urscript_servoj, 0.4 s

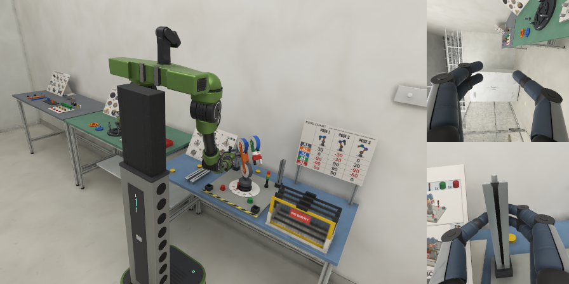R joints -14 16 52 133 -32 -48, 734 -54 959, 100 -5 0, -5 -100 0, 22, tips 0 -19 144, 12 20 146, -12 20 146. L joints 77 -17 140 0 -77 0, 181 661 1175, 22 97 -7, -2 -7 -100, 49, tips 0 34 146, 12 -33 146, -12 -32 146. Torso joints 734. Base. Camera -854 -928 1842, 75 52 -41, 59 -80 6
servoj([-0.2474, 0.2731, 0.9031, 2.3172, -0.5561, -0.8299]) # right
rq_move(210) # right
set_thumb([0.000, -0.019, 0.144]) # right
set_index([0.012, 0.020, 0.146]) # right
set_middle([-0.012, 0.020, 0.146]) # right
servoj([1.3518, -0.2999, 2.4505, 0.0023, -1.3502, -0.0033]) # left
rq_move(155) # left
set_thumb([0.000, 0.034, 0.146]) # left
set_index([0.012, -0.033, 0.146]) # left
set_middle([-0.012, -0.032, 0.146]) # left
set_torso([0.734])
set_base([0.000, 0.000, 0.0000])

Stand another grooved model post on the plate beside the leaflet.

servoj([-0.2467, 0.2841, 0.8728, 2.3380, -0.5696, -0.8546]) # right
rq_move(241) # right
set_thumb([0.000, 0.009, 0.131]) # right
set_index([0.012, -0.008, 0.133]) # right
set_middle([-0.012, -0.009, 0.132]) # right
servoj([1.3490, -0.2996, 2.4501, -0.0002, -1.3501, -0.0011]) # left
set_thumb([0.000, 0.034, 0.145]) # left
set_middle([-0.012, -0.033, 0.146]) # left
set_base([0.000, 0.000, -0.0001])
